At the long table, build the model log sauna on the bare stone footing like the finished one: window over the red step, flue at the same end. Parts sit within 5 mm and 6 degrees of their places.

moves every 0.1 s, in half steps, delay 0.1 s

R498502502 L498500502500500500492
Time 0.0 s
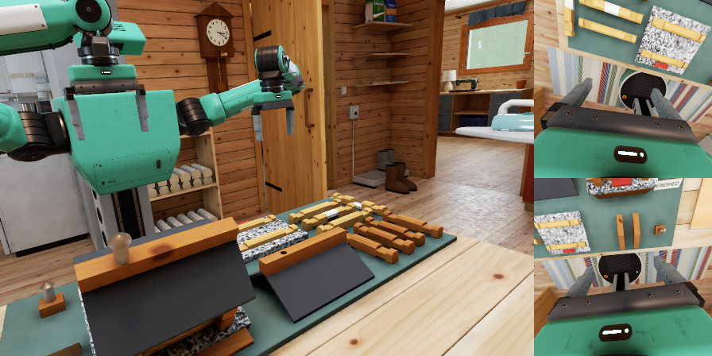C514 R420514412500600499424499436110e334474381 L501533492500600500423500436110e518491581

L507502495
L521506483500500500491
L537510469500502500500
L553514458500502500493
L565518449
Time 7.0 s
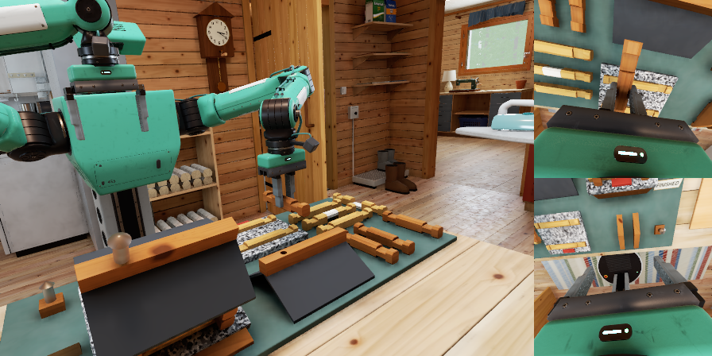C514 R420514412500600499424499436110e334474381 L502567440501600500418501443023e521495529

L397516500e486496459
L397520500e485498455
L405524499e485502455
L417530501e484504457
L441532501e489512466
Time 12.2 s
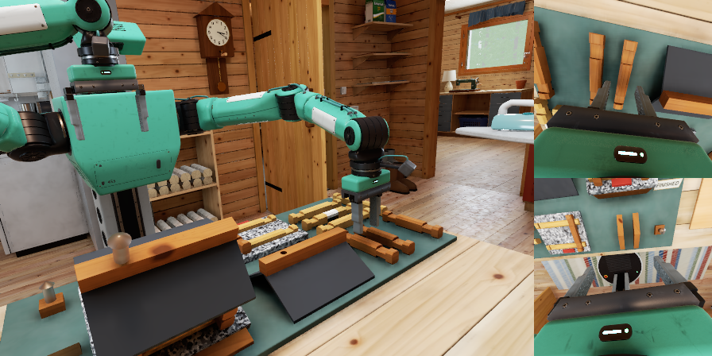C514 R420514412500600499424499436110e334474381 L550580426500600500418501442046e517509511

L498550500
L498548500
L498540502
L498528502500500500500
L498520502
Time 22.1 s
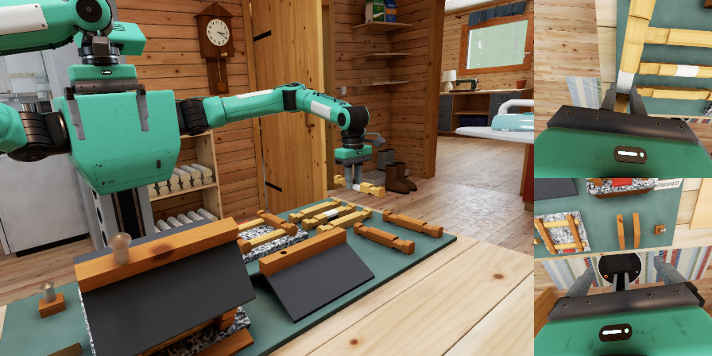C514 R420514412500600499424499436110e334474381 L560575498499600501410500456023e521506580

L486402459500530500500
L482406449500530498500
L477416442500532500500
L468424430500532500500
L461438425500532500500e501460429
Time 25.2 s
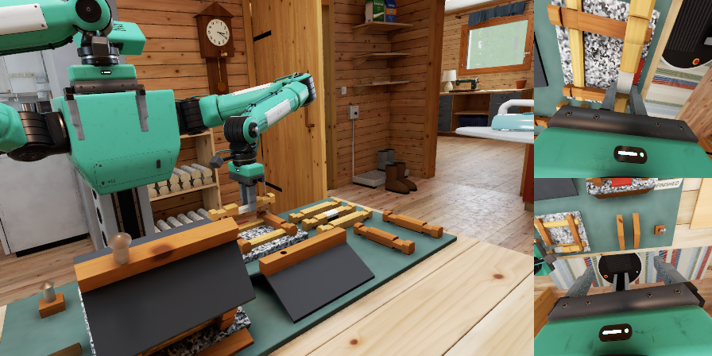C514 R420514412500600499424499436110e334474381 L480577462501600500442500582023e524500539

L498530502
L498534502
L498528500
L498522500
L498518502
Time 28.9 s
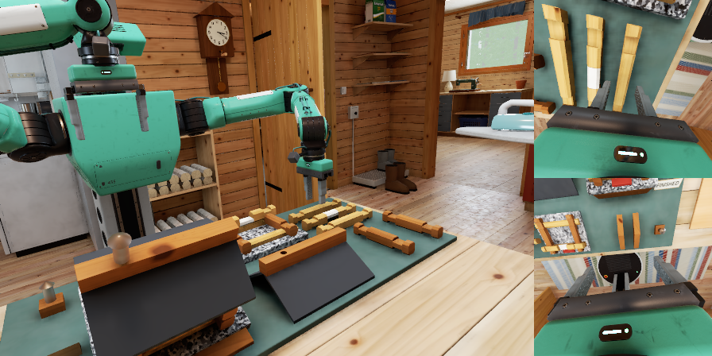C514 R420514412500600499424499436110e334474382 L528584486500600501442499582046e523509575

L498540500
L498530500e502500488
L496520501
hold
L498502502
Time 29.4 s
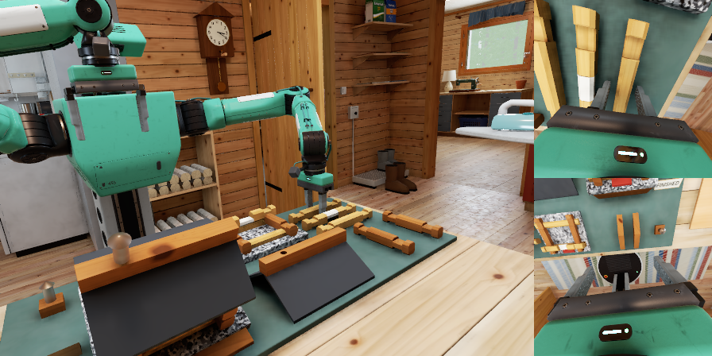C514 R420514412500600499424499436110e334474382 L528593486500600501442499582046e524511573

L498502502500502500460
L498502500500502500460
L498500500500500500460
L498500500500498500476
hold
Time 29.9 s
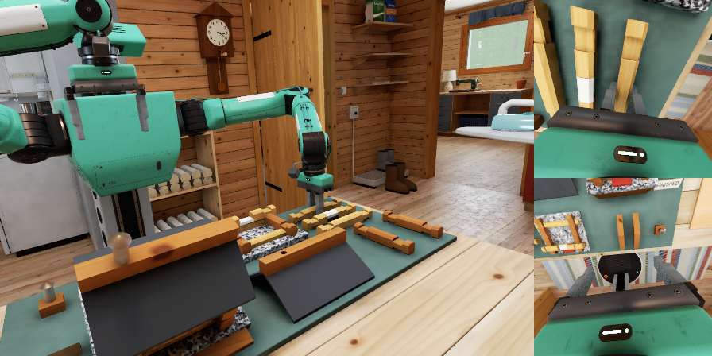C514 R420514412500600499424499436110e334474382 L528593486500600501443499582023e524511573

hold
L498482502
L496460499
L489438490
L479426477
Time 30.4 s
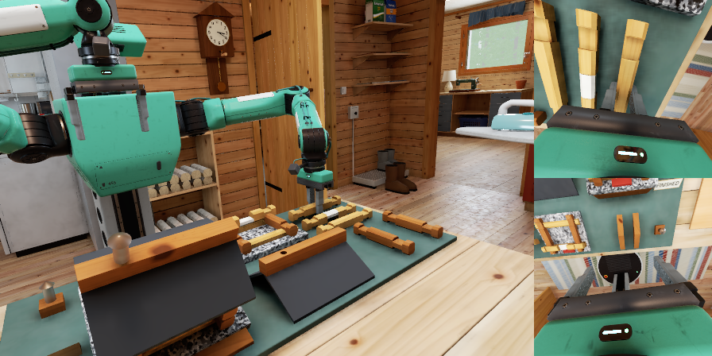C514 R420514412500600499424499436110e334474382 L528589485500600501442499582023e523510574

L462428456e504468462
L447440439e505464440
L437456427e505466420
L433470423e503474415
L431482422e500480409
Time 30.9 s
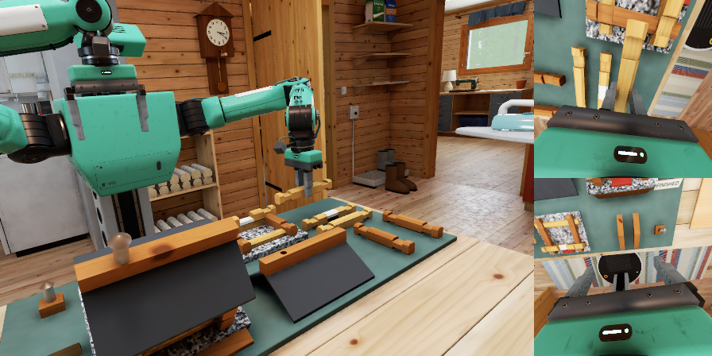C514 R420514412500600499423499436110e334474382 L518572472500600501442499582023e524502563

L429490422e496482408
L432498420e491486403
L432504420e487492403
L435512425e484498408
L442518434e482502418
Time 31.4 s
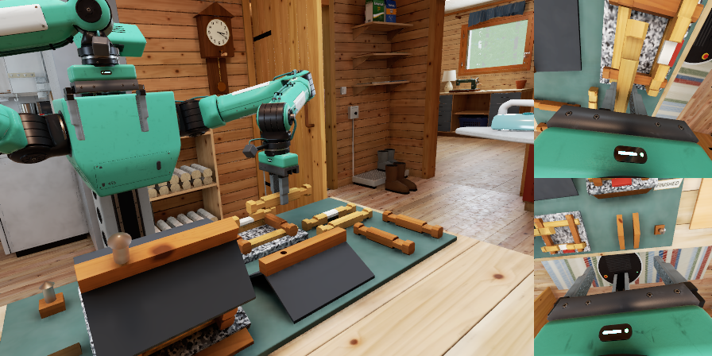C514 R420514412500600499424499436110e334474382 L500570451500600501442499582023e523498537

L457524453
L474526472
L488522488
L496514499
hold
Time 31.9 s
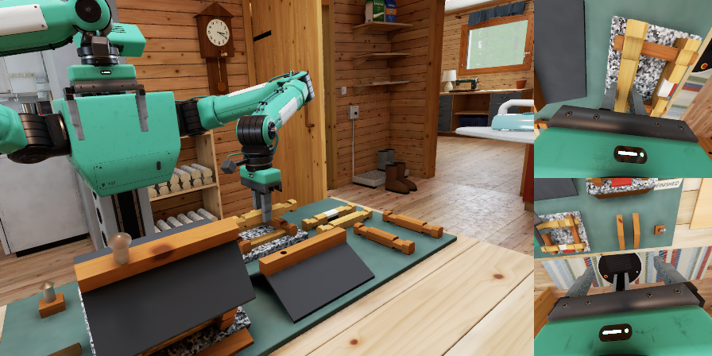C514 R420514412500600499424499436110e334474382 L491576439500600501442499582023e520500523

hold
hold
L498516502500502500500
L496530501
L498534502
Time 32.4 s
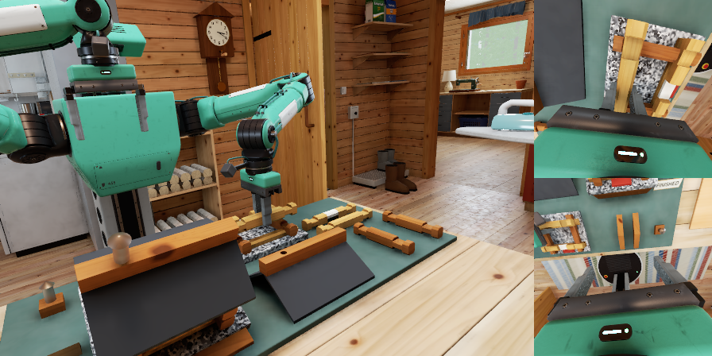C514 R420514412500600499424499436110e334474382 L490578439500600501443499582023e520501523

L498528502
L498522502
L498518500
L500512500
L498510502500502500523
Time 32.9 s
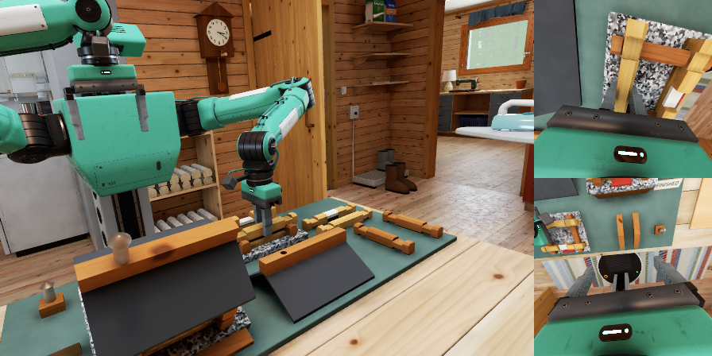C514 R420514412500600499424499436110e334474382 L490584439500600501443499582023e520504522

hold
L498504500500500498500
hold
hold
L500500502
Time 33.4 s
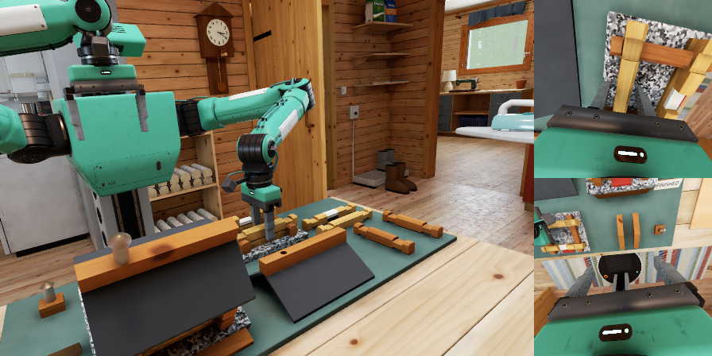C514 R420514412500600499424499436110e334474382 L490586439501600501443499582046e520505521

Le498492498
hold
L498500502
L498498502
L500482502
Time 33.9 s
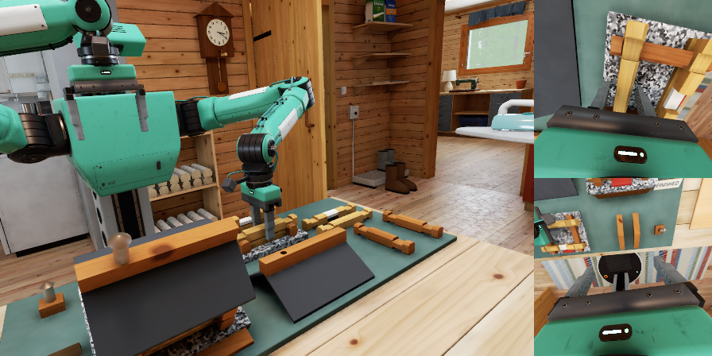C514 R420514412500600499424499436110e334474382 L490585439501600501443499582046e520504521

L502462502500498500500
L514450504500490500500
L531446507500478500500
L555456511498468500500
L573470513500464500500e507488533
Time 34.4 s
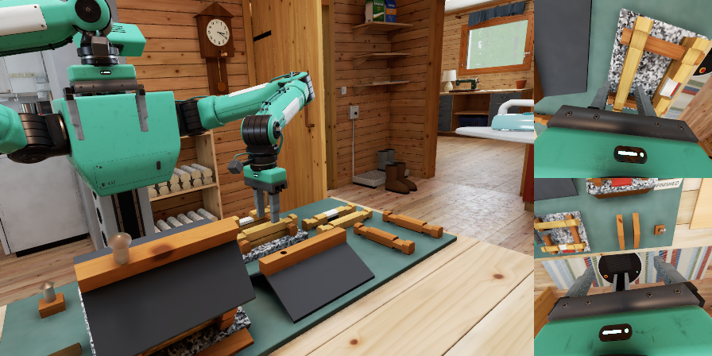C514 R420514412500600499424499436110e334474382 L495574440500600501434500576046e521500524

L579482514500462500500e506490529
L583486515500462500500e506494529
L583490515500462500500e505500521
L583492515500460500500e505502521
L583496515500460498500e504504515
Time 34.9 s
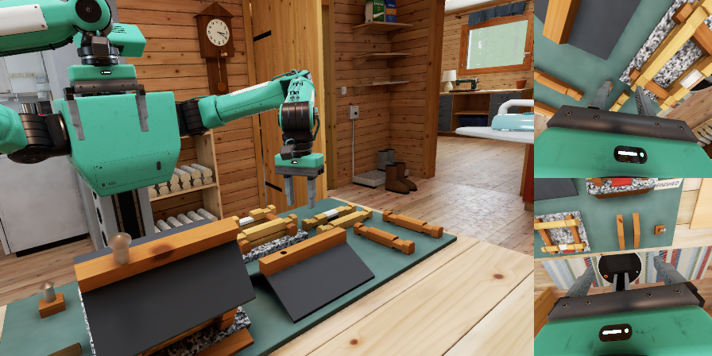C514 R420514412500600499424499436110e334474382 L517569444500600501412499548046e522498533

L583498515500462498500e503504509
L583500513500462498500
L583500515498462500500
L583502515498462500500
L581502515500462498500
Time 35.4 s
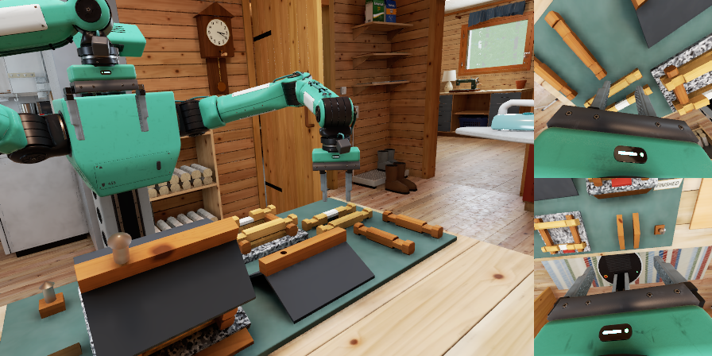C514 R420514412500600499424499436110e334474382 L540569448499600500401499513046e523500537

L579506512500462498500e498504486
L581506513500462500500e497504483
L583506515500462500500
L583510515500462498500
L579514514498462498500
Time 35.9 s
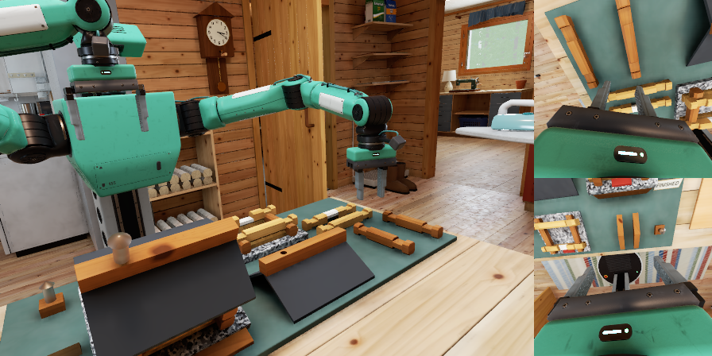C514 R420514412500600499424499436110e334474382 L562570452499600501403499478046e523502535

L577516514500462498500
L573520513500464498500
L563524510500468498500
L543528507500476500500
L524526504498482500500e493516468
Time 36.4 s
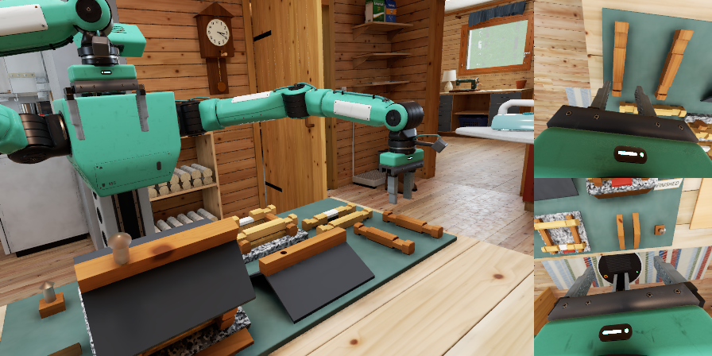C514 R420514412500600499424499436110e334474382 L582576455499600501415500447046e522509527

L510520504
L502512502500498498500
hold
hold
hold
